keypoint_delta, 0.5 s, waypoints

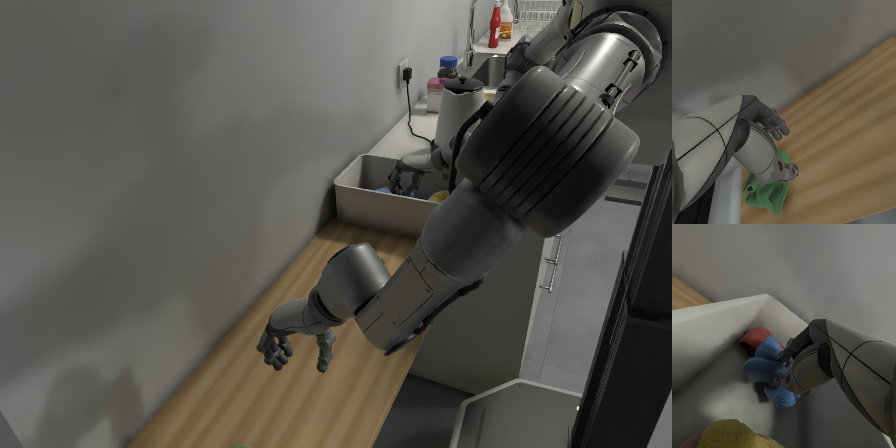R 140 747 1318, -32 94 15, -85 -35 39, 8, tips 17 39 134, 26 63 136, 7 64 137, -11 56 132. L -92 635 594, 0 100 0, 93 0 -38, 49, tips 13 -18 134, 25 -83 136, 7 -84 136, -11 -84 131. Camera 818, -3 54 84, 100 6 0

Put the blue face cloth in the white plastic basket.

R503506497519504491530514486t503522493i497486495m500492496r500500499 L500500500504500499496500502t500500500i500500500m500500500r500500500
